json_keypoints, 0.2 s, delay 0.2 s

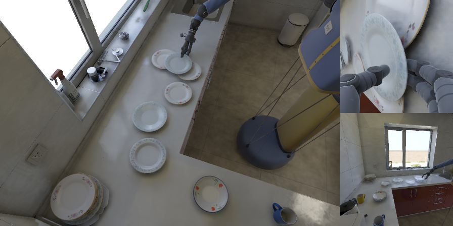R 871 -389 47, 33 65 -68, -32 -61 -73, 25, tips 0 -24 176, 15 24 178, -15 23 178. Base. Camera 898 881 1253, 4 -51 -86, -100 -5 -2
{"arm": {"points": [831.5, -466.9, 129.0, 878.4, -375.3, 63.3, 864.2, -402.5, 30.5], "thumb": [0.0, -24.2, 176.5], "index": [15.2, 23.9, 177.7], "middle": [-15.2, 22.5, 178.3]}, "base": [0.0, 0.0, 0.000]}

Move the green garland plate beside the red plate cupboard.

{"arm": {"points": [835.1, -458.8, 124.2, 880.2, -371.0, 54.0, 869.9, -390.9, 30.2], "thumb": [0.0, -16.4, 176.5], "index": [15.2, 17.7, 177.7], "middle": [-15.2, 19.8, 177.6]}}
